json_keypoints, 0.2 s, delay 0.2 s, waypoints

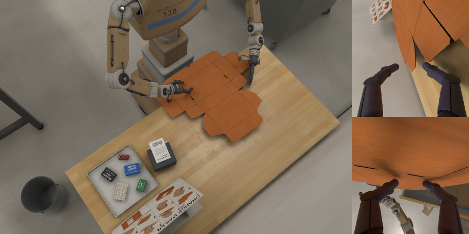R 319 -106 18, 1 77 -64, -96 -17 -22, 51, tips 0 -34 146, 0 34 147. L 528 183 61, 67 -69 -27, -8 30 -95, 50, tips 0 34 146, 0 -33 146. Base. Camera 877 -662 1613, -26 23 -94, 61 79 3
{"right": {"points": [316.8, -197.8, 94.8, 352.7, -99.8, 25.8, 284.5, -111.6, 10.1], "thumb": [0.0, -33.5, 146.1], "index": [0.0, 34.1, 146.7]}, "left": {"points": [447.5, 266.4, 93.5, 524.9, 193.3, 27.9, 530.1, 172.6, 94.5], "thumb": [0.0, 33.9, 146.3], "index": [0.0, -32.6, 146.4]}, "base": [0.0, 0.0, 0.000]}

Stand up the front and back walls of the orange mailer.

{"right": {"points": [317.0, -197.5, 94.5, 355.3, -99.7, 25.6, 283.6, -112.0, 8.7], "thumb": [0.0, -34.7, 146.1], "index": [0.0, 36.5, 147.3]}, "left": {"points": [453.9, 260.0, 93.4, 531.3, 187.0, 27.7, 536.5, 166.2, 94.4], "thumb": [0.0, 33.6, 145.5], "index": [0.0, -32.9, 146.5]}, "base": [0.0, 0.7, 0.000]}
